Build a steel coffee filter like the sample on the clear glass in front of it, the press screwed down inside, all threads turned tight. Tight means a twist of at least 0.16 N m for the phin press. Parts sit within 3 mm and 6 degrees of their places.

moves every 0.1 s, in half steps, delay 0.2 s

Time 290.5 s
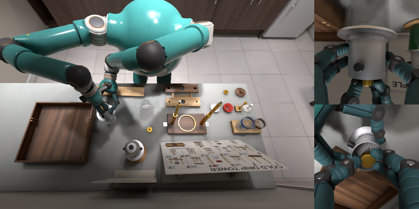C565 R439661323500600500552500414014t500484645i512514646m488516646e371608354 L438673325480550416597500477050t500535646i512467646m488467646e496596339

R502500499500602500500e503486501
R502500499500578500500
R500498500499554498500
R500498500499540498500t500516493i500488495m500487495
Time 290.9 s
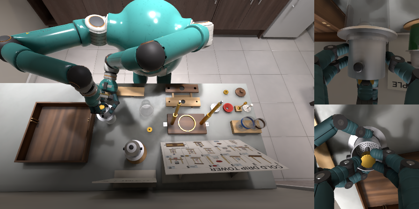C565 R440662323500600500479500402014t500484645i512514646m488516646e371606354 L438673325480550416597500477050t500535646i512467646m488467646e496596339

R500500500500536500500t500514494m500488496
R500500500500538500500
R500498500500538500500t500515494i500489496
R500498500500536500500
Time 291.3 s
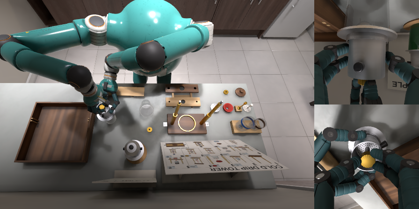C565 R440662323500600500450500413015t500483645i512514646m488516646e371605354 L438673325480550416597500477050t500535646i512467646m488467646e496596339

R500500500500536500500t500517493i500487495m500486495
R500500500500538500500t500516493i500488495
R500500500500538500500t500519491i500487494m500485494
R502498499500536500500t500521490i500485494m500483493
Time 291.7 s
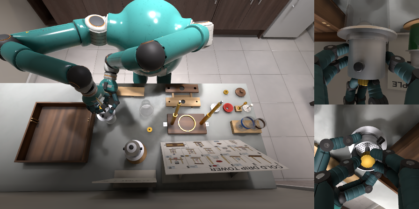C565 R440662323500600500431500428015t500483645i512513646m488516646e371605354 L438673325480550416597500477050t500535646i512467646m488467646e496596339

R502498499500536500500t500522490m500482493
R500500500498528501500i500485494
R500500500500518500500
R500500500500498500500 L500500500500500500500
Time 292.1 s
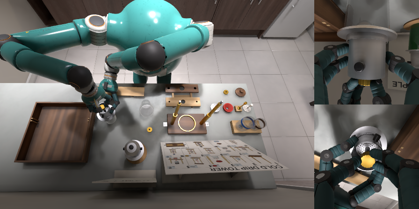C565 R440662323500600500413500451014t500484645i512513646m488516646e372605354 L438673325480550416597500476051t500535646i512467646m488467646e496596339

hold
hold
hold
hold
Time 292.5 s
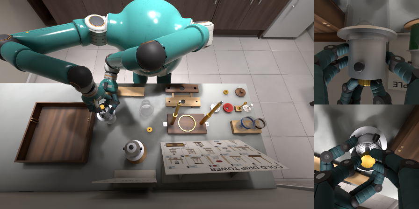C565 R440662323500600500412499452014t500484645i512513646m488516646e372605353 L438673325479550416597500476051t500535646i512467646m488467646e496596339

R500500500500506500500
R500500500500510500500t500518492i500487495m500484494
R500500500500510500500t500516493i500489496m500486495
R500500500500510500500t500515493i500490496m500487495
R500500500500498500500t500514494 L500500500500500500500
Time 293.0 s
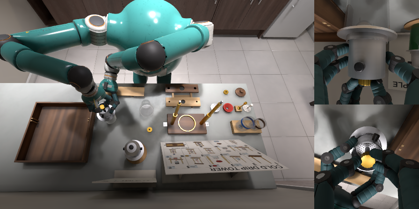C565 R440662323499600500411499455014t500484645i512513646m488516646e372605353 L438673325479550416597500476051t500535646i512467646m488467646e496596339

hold
hold
hold
hold
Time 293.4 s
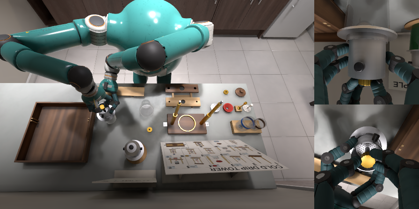C565 R440662323499600499411499455014t500484645i512513646m488517646e372605353 L438673325479550416597500475051t500535646i512467646m488467646e496595339

Rt500511495i500493497m500490496 Lt500481495i500515497m500514497
Rt500504499i500498499m500496499 Lt500493499i500505499m500505499
Rt500499500i500501500m500501500 Lt500501500i500499500m500499500
Rt500498500i500502500m500502500 Lt500502500i500498500m500498500
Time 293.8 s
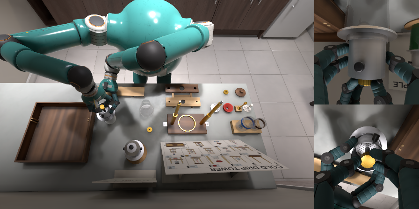C565 R440662323499600500411499455015t500483645i512513646m488517646e372605353 L438673325479550416597500475051t500535646i512466646m488467646e496595339

Rt500498500i500502500m500502500 Lt500503500i500497500m500497500
Ri500502500 Lt500504500i500496500m500496500
Rt500499500 Lt500505500i500494500m500494500
Rt500500499i500501500 Li500496501
hold
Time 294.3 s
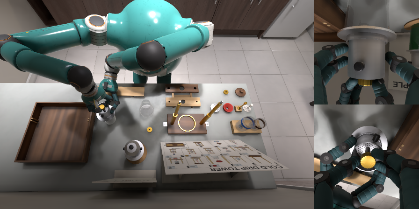C565 R440662323499600500411499455020t500481645i512516646m488520647e372605353 L438673325479550416597500476058t500538646i512463646m488464646e496596339

Rt500501500
R500496500 L501498502t500504500i500496500m500496501
R498472501 L505490518
R492450502 L509478534
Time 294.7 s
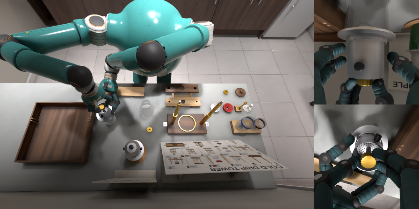C565 R440662323499600500411499455020t500481644i512517646m488520647e372605353 L438673325479550416597500476066t500542646i512459647m488459646e496596339

R463452503i500501500m500499500 L512470548m500498500
R430468505t500499500i500503500 L518464547
R403484508t500498501 L534452523506494499500
R387494509 L554438494512486498500
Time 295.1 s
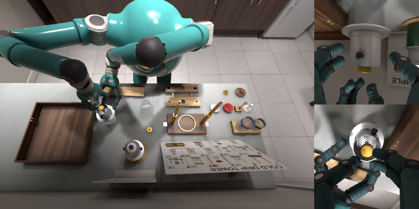C565 R439655323500600499411499455020t500482645i512517646m488520647e370602357 L440670330479550416597500476072t500545646i512456647m488456647e496593341

R383500510 L569428473514482497500
R383500510503500501500t500499500 L576422464518480500500t500496500i500504500m500504500
R383500510 L576418469518472513500t500488500i500512500m500512500
R386500510 L573416475518462526500
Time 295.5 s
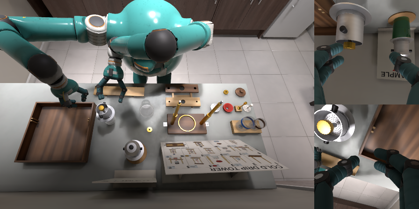C565 R414652325500600499411500455023t500480646i512520647m488519647e360602377 L451656332486556418599500483073t500546646i512456647m488455647e506583338

R392500509500500500500 L570412483518454538500t500488500i500512500m500512500
R405500509 L570408488517450545500t500488500i500512500m500512500
R430500505 L576410490516450548500t500488500i500512500m500512500
R454500504 L581416487516452548500t500494499i500505499m500505499
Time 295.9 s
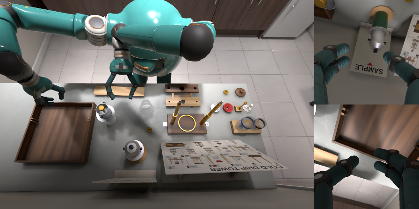C565 R389652327501600500410500455023t500479645i512520647m488519647e357601395 L467638327495566425598519511051t500534646i512466647m488466647e529574332

R479500502 L591430484514456544500t500497500i500503500m500503500
R494500501 L600446479513460538500t500494498i500504499m500504499
L607460475511462533500t500487496i500510498m500510498
L609470472510462531500t500498500i500501500m500502500e630520529
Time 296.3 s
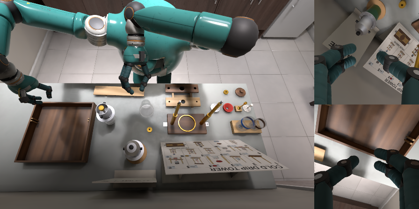C565 R378652328500600500410500455023t500479645i512520647m488519647e357600400 L485620324495573432575547546032t500525645i512476646m488475646e555570332

L604478475509454529500t500494499i500505499m500506499e608518534
L594484477509442529500t500506502i500497501m500497501e580514532
L593488476509434529500i500498501e567514533
L601490472508432528500m500497501e568522534
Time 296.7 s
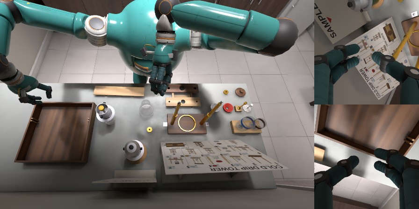C565 R378652328500600500410500455023t500479645i512520647m488519647e357600400 L508613319497578437544558569020t500518644i512481646m488480646e582574337

L606492469508434528500t500503501e571528540
L610496469508434528500e570532542
L613498470508436528500e567534546
L614500467507440526500e564536548
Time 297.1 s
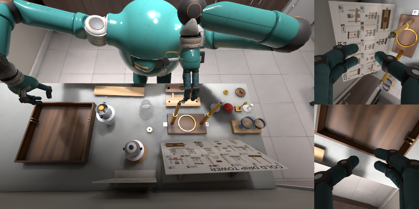C565 R378652328500600500411500455023t500479645i512520647m488519647e357601400 L529611313509582444493557582026t500522645i512479646m488479647e598579345

L614504467506442524500e554536546
L614504467508444523500e547532547
L612506468508446523500
L612508468505444522500
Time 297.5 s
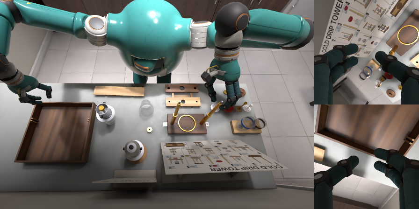C565 R378652328500600500410500455023t500479645i512520647m488519647e357600400 L554610306515588454446546571026t500523646i512479647m488479647e612586355

L614514467505442522500
L613518465507440526500
L610524465507438526500
L607530467507436526500
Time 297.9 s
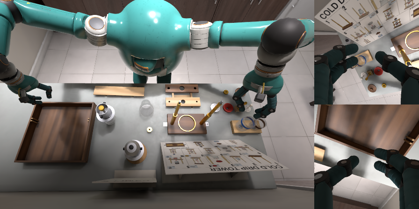C565 R378652328500600500410500455023t500479645i512520647m488519647e357600400 L579612299515593466414529543026t500523646i512479647m488479647e619593364

L603534468508434528500
L597538469506434529500
L590546469507434526500
L585552469508436523500
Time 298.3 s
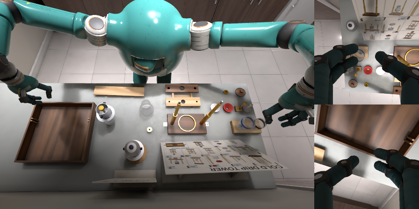C565 R378652328500600500410500455023t500479645i512520647m488519647e357600400 L599618292509597477401510504026t500523646i512479647m488479647e622597366

L581564469507440514500
L578574468507446505500e491506475
L571584467508448503500
L560592468508448503500
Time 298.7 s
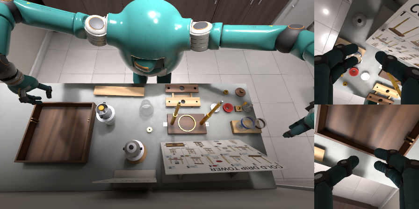C565 R378652328500600500410500455023t500479645i512520647m488519647e357600400 L619628285499599485410492457026t500523646i512479647m488479647e621599363

L549602472510448502500
L539606475510450502500
L525602478507454501500
L516592483507460501500
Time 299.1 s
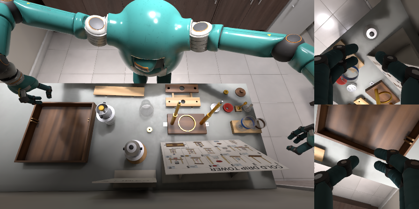C565 R378652328500600500410500455023t500479645i512520647m488519647e357600400 L634651278500600494439495421026t500523646i512479647m488479647e618603354

L510568488504472500500
L504544491503482501500
R500500500 L503522496
L499506498500498500500
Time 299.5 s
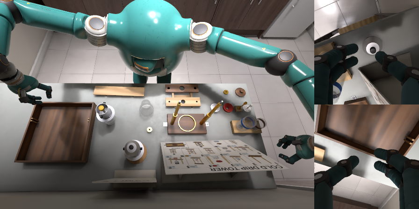C565 R378652328500600500410500455023t500479645i512520647m488519647e357600400 L638670274500600500464499407026t500523646i512479647m488479647e615610345

hold
hold
L485518497500504500500
L468536494500508500500
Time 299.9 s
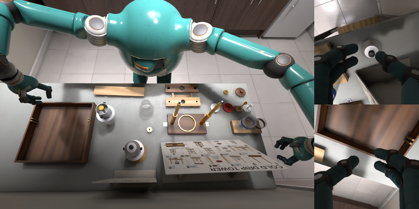C565 R378652328500600500410500455023t500479645i512520647m488519647e357600400 L639673273500600500468500405026t500523646i512479647m488479647e614612344

L460546492500510500500
L460546492500510500500
L466540495500508500500
L476526497
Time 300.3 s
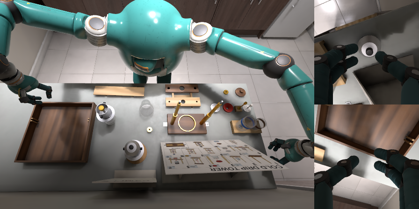C565 R378652328500600500410500455023t500479645i512520647m488519647e357600400 L633679272500600500464500407026t500523646i512479647m488479647e615613345

L489512497500502500500
L497504499
hold
hold
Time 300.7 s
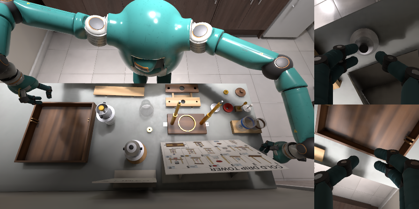C565 R378652328500600500411500455023t500479645i512520647m488519647e357600400 L628685271500600500460500408026t500523646i512479647m488479647e615615344

L500516500
L501532502
L500534500e497506499
L500524500
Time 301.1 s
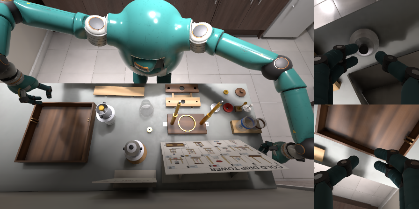C565 R378652328500600500410500455023t500479645i512520647m488519647e357600400 L628688272500600500460500408026t500523646i512479647m488479647e615615344

L500512500499500498500
hold
hold
Lt500496500i500504500m500504500
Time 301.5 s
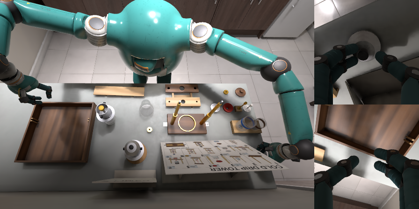C565 R378652328500600500410500455023t500479645i512520647m488519647e357600400 L628692272500600500460500408026t500523646i512479647m488479647e614617344

Lt500495500i500505500m500505500
Lt500495500m500505500
Lt500495500i500505500m500505500
Lt500495500i500505500m500505500
Lt500495500i500505500m500505500
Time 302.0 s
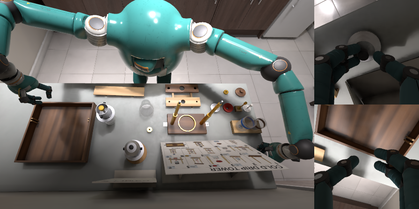C565 R378652328500600500410500455023t500479645i512520647m488519647e357600400 L628692272501600500460500408018t500518646i512483647m488482647e615616344

Lt500498500i500502500m500502500
Lt500496499i500503499m500503499
Lt500492496i500506497m500506497
Lt500488494i500509496m500509496
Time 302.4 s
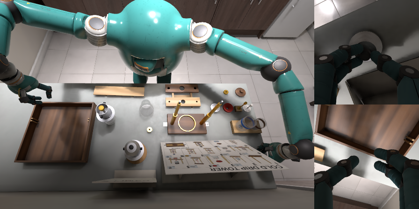C565 R378652328500600500410500455023t500479645i512520647m488519647e357600400 L628692272501600500460500408010t500514646i512487647m488487647e615616344

Lt500489495m500508497
Lm500508497
hold
Li500508497
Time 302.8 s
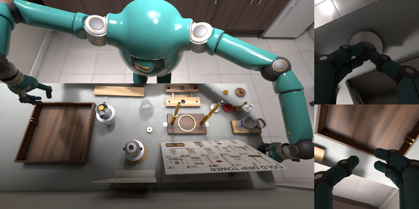C565 R378652328500600500410500455023t500479645i512520647m488519647e357600400 L628692272501600500460500408007t500512644i512488646m488488646e615616344

hold
L500496500
L502472499
L502444499
L504422500500506500500
L507412501501512502500
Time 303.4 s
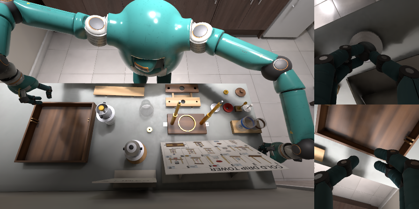C565 R378652328500600500410500455023t500479645i512520647m488519647e357600400 L628688272500600500460500408007t500512645i512488646m488488646e615616344

L510398502501520502500
L515388503500526500500
L515382503500528500500
L506384503502528499500
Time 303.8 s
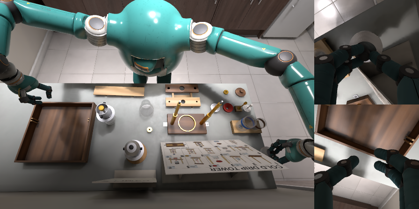C565 R378652328500600500410500455023t500479645i512520647m488519647e357600400 L630668272500600500450500414007t500512645i512488646m488488646e614610345

L477392508502530499500
L445404511500530500500e494454514
L418424516500530500500e503462523
L401442518501528502500
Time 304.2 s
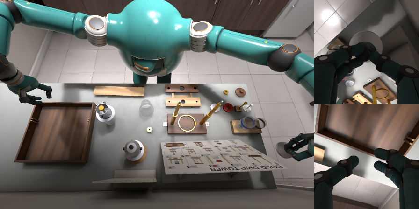C565 R378652328500600500410500455023t500479645i512520647m488519647e357600400 L628643273500600500432500427007t500512645i512488646m488488646e612602345

L392460518501530502500
L385470518501534502500
L383478518501534502500
L383484518500532500500
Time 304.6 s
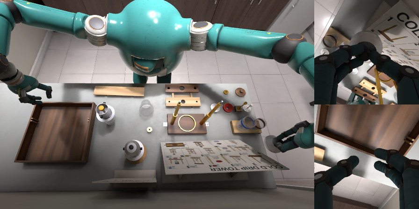C565 R378652328500600500410500455023t500479645i512520647m488519647e357600400 L606631277500600499417500444007t500512645i512488646m488488646e612596349

L382488517500528500500e484486486
L380490518501526502500e477482483
L380494518501526502500
L382498517501524502500
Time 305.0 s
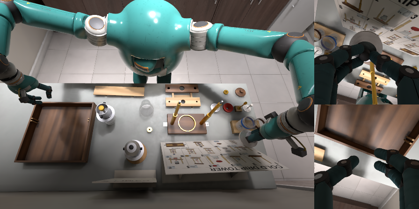C565 R378652328500600500410500455023t500479645i512520647m488519647e357600400 L581628282501600499406501465007t500512645i512488646m488488646e611594348

L382498517501522502500
L380500518501522502500
L380500518501522502500e449482463
L381498519500522500500
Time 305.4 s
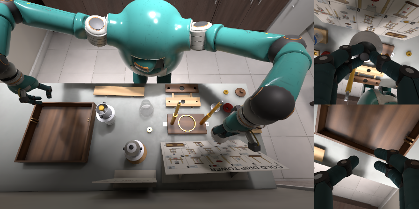C565 R378652328500600500410500455023t500479645i512520647m488519647e357601400 L555627286501600500402500482007t500512645i512488646m488488646e604591342

L383498518498522501500
L382500517499522503500
L382500517501522502500
L380498518500522500500e417484467
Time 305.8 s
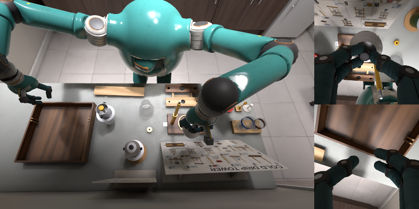C565 R378652328500600500410500455023t500479645i512520647m488519647e357601400 L532627290501600499400501497007t500512645i512488646m488488646e591587333

L381500519500524500500e413486471
L382500521501526502500e408488476
L382502521501526502500
L382502521498528501500
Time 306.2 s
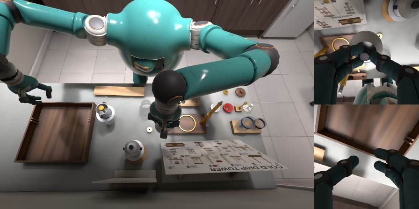C565 R378652328500600500410500455023t500479645i512520647m488519647e357600400 L503627295500600500401501517007t500512645i512488646m488488646e573584326

L383504523498530501500
L382504526498532501500
L383506527500528500500
L384510529501524502500
